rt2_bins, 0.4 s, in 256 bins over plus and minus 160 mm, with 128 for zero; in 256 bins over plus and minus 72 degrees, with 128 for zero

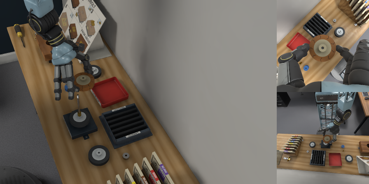R 558 17 1065, 34 -41 -84, -77 -63 0, 83, tips 0 -55 176, 30 117 163, 0 51 178, -30 126 156. Camera 297 -812 1944, 37 57 -74, 89 -45 9

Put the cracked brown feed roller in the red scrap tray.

0 185 164 122 128 128 131 141 128 128 128 128 128 128 128 128 128 128 128 128
